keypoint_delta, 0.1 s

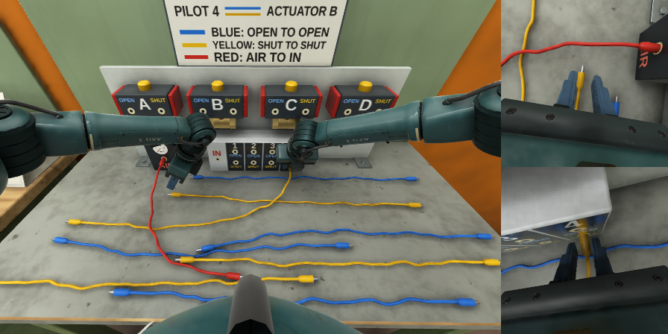R 129 442 498, 0 87 50, 100 0 1, 23. L -223 427 411, -52 85 4, 10 1 99, 23. Base. Head 0 42. Camera 492, 0 67 74, 100 0 0

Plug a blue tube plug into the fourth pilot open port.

R500488490503499502503499500 L500500500 B500500500 E500500
